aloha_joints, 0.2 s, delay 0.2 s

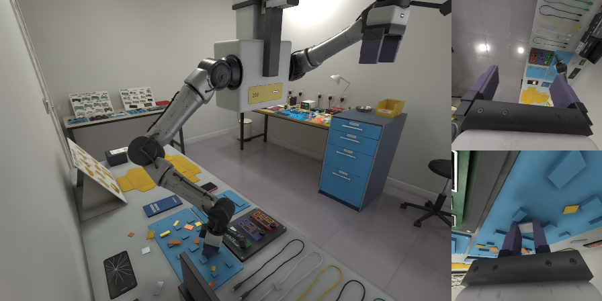R joints -7 53 -34 100 36 -82 -16, 257 -432 822, -20 -23 -95, 76 -65 0, 23. L joints 117 6 -92 76 116 -97 71, 508 -52 1435, 0 0 -100, 0 -100 0, 94. Torso joints 528. Base. Camera 752 -704 1449, -74 54 -40, 59 80 -2
[2.041, 0.104, -1.613, 1.321, 2.025, -1.692, 1.235, 1.00, -0.114, 0.929, -0.596, 1.752, 0.623, -1.430, -0.278, 0.25, 0.528, 0.000, 0.000, 0.000]

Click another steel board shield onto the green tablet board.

[2.042, 0.104, -1.613, 1.320, 2.025, -1.692, 1.234, 1.00, -0.129, 0.958, -0.559, 1.821, 0.664, -1.483, -0.211, 0.14, 0.528, 0.000, 0.000, 0.000]
